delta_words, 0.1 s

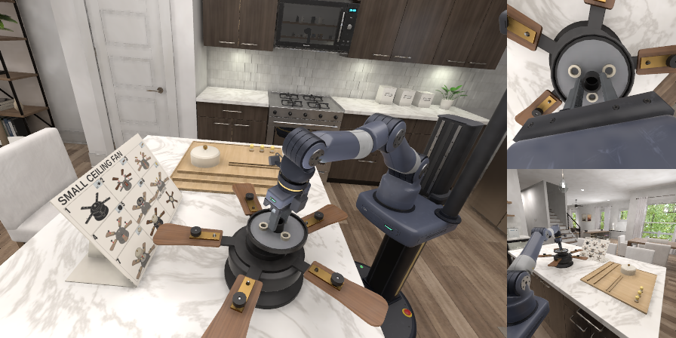R 95 421 505, -11 99 13, 71 -1 70, 33. Base. Camera 614, 3 47 88, 100 -7 0

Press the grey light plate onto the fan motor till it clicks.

R right 0 close 10 B504510501
